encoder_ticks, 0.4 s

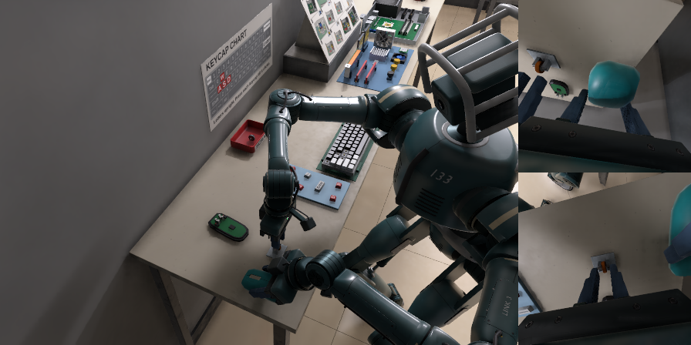R joints 98 20 -91 90 -83 92 -64, 467 -43 58, 1 -1 -100, 71 70 0, 20. L joints 88 42 -87 105 -105 51 -158, 547 61 70, 47 -50 -73, 72 69 -1, 57. Torso joints 259. Base. Camera 691 535 916, -21 -68 -70, -94 33 -3
3158,2276,1016,3074,1100,3096,1317,20,3052,2526,1064,3240,856,2630,245,57,259,0,0,2048

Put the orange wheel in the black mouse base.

3145,2287,1008,3081,1088,3084,1332,20,3052,2526,1064,3240,856,2630,245,48,259,0,0,2048
